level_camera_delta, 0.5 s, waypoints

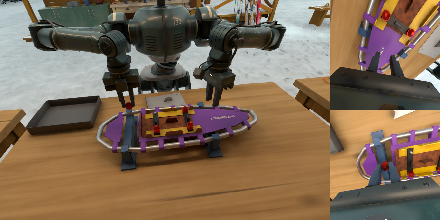R -150 346 464, 1 100 0, 99 -1 15, 22. L 152 341 458, 0 100 1, -40 -1 92, 29. Base. Camera 501, -3 64 77, 100 4 0

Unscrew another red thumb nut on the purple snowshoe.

R410524485500614500478 L465499477500612501499 B500500500
